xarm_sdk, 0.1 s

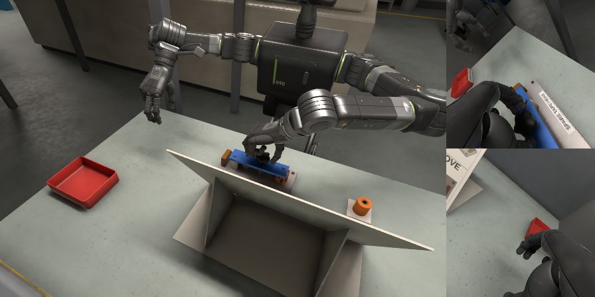R 520 -287 993, 0 0 -100, 100 1 0, 62, tips 15 8 124, 24 85 126, 6 85 125, -10 40 66, -21 39 60. L 509 33 942, 0 0 -100, 10 99 0, 45, tips 15 -17 124, 24 -77 125, 6 -76 125, -10 -41 66, -22 -39 60. Base. Camera 1004 149 1426, -66 -32 -68, -44 90 1
right.set_servo_cartesian([520.3, -287.2, 993.2, -179.8, -0.1, 90.5])
right.set_gripper_position(548)
right.move_thumb(15.0, 8.3, 124.4)
right.move_index(23.6, 85.3, 125.6)
right.move_middle(6.4, 85.2, 125.3)
right.move_ring(-9.9, 40.3, 66.2)
right.move_little(-21.4, 39.1, 59.9)
left.set_servo_cartesian([509.2, 32.5, 941.6, 179.7, -0.2, 174.1])
left.set_gripper_position(394)
left.move_thumb(14.7, -16.7, 124.2)
left.move_index(23.7, -76.5, 125.3)
left.move_middle(6.1, -76.0, 125.0)
left.move_ring(-9.8, -40.5, 65.8)
left.move_little(-21.6, -39.1, 59.8)
base.move(0.0, 0.0, 0.0)

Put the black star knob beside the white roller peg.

right.set_servo_cartesian([520.0, -287.3, 993.5, -179.9, -0.1, 90.5])
right.set_gripper_position(550)
right.move_thumb(15.2, 8.0, 124.4)
right.move_index(23.6, 85.5, 125.6)
right.move_middle(6.3, 84.9, 125.4)
right.move_little(-21.1, 39.1, 60.0)
left.set_servo_cartesian([508.7, 32.0, 941.4, 179.7, -0.3, 144.8])
left.set_gripper_position(391)
left.move_thumb(14.8, -16.8, 124.2)
left.move_index(23.7, -76.3, 125.2)
left.move_middle(6.4, -75.8, 124.9)
left.move_ring(-9.8, -40.4, 65.2)
left.move_little(-21.4, -39.1, 59.3)
base.move(0.1, 0.0, 0.0)
